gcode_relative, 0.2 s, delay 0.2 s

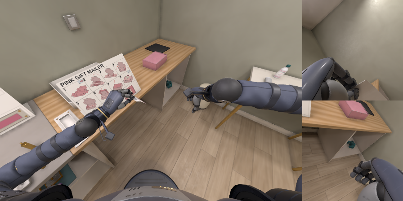R 453 -207 973, 0 0 -100, 100 0 0, 62, tips 15 8 124, 21 86 125, 4 85 126, -13 86 121, -27 87 110. L 470 96 1005, 67 -52 -53, -42 33 -85, 0, tips 14 -42 123, 19 -52 125, 4 -53 125, -12 -46 120, -28 -50 109. Base. Head 0 49. Camera 129 0 1373, 66 0 -75, 0 -100 0

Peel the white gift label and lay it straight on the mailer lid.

T1 G91 G1 X0.0 Y0.0 Z0.0 A0.0 B0.0 C0.0 S62.4
M100 (base) 0.0 0.0 -6.5
